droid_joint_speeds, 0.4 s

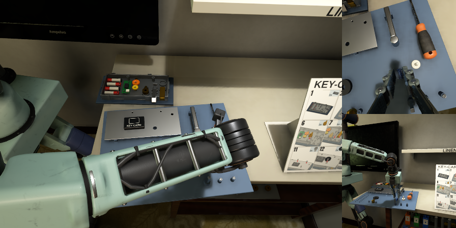R joints 44 71 70 86 -48 66 -78, 569 44 49, -9 34 -94, 96 27 1, 21. Torso joints 309. Base. Camera 506 -229 613, -7 59 -81, 99 17 3

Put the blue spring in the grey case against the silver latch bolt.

[0.00, 0.07, 0.00, 0.00, -0.07, -0.02, 0.02, 0.85, 0.002, 0.000, 0.000, 0.000]
